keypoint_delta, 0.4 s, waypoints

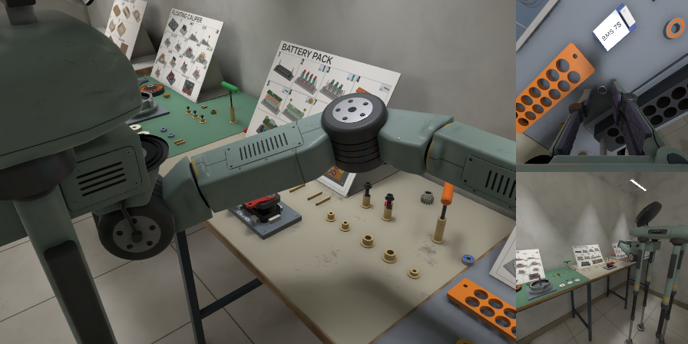R 379 528 309, 0 100 0, -7 0 -100, 32. Base. Camera 572, -3 52 86, 100 5 0

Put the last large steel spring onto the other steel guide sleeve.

R499519500500499499500499499 B500500500
